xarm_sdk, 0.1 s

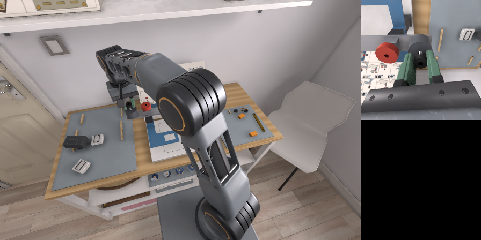R 501 234 308, 0 0 -100, -17 99 0, 23. Base. Head -15 50. Camera 14 147 737, 62 -17 -77, -26 -97 0
arm.set_servo_cartesian([501.3, 234.1, 307.5, -180.0, 0.1, -170.1])
arm.set_gripper_position(212)
base.move(0.0, 0.0, 0.0)
head.move(-14.9, 49.9)

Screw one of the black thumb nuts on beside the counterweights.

arm.set_servo_cartesian([503.2, 233.7, 300.4, -180.0, 0.1, -170.1])
arm.set_gripper_position(7)
